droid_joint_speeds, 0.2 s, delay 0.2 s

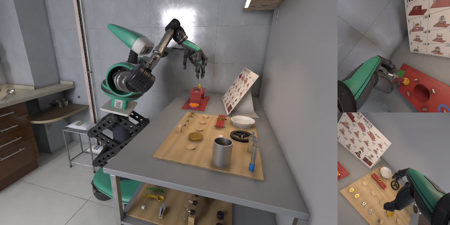R joints 117 61 -54 114 -97 105 -133, 471 -238 329, 5 0 -100, 100 0 5, 79, tips 15 0 124, 24 93 126, 7 94 125, -10 40 66, -21 39 60. L joints 145 47 -116 106 81 -93 97, 558 235 193, 1 -1 -100, -70 -71 0, 25, tips 15 -27 124, 24 -67 125, 6 -66 125, -10 -40 66, -21 -39 59. Torso joints 159. Base. Camera 387 -1265 447, -5 94 -35, 100 5 0

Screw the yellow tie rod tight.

[-0.02, 0.00, -0.01, 0.01, -0.01, -0.01, 0.01, 0.17, 0.000, 0.000, 0.000, 0.000, 0.000, 0.000, 0.000, 0.000, 0.000, 0.000, 0.000, 0.000, 0.000, 0.000, 0.000, -0.21, -0.43, -0.06, -0.72, 0.53, -0.53, 1.06, 0.89, 0.000, -0.010, 0.000, 0.000, 0.016, 0.000, 0.000, 0.020, 0.000, 0.000, 0.000, 0.000, 0.000, 0.000, 0.000, 0.006, 0.000, 0.000, 0.00]
